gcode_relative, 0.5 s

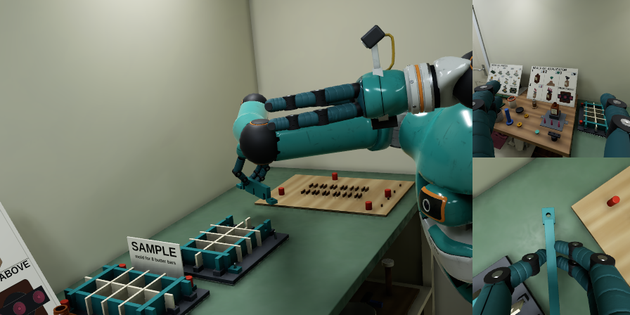R 320 -630 919, 3 -37 -93, -99 -14 3, 6, tips 0 -12 144, 12 11 146, -12 11 146. L 512 169 1260, 86 -50 -7, -51 -86 -8, 126, tips 0 75 145, 12 -74 147, -12 -74 147. Base. Camera 789 851 1394, -27 -93 -25, -94 31 -11

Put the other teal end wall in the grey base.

T1 G91 G1 X51.8 Y64.8 Z-0.2 A0.2 B0.3 C19.5 S0.0
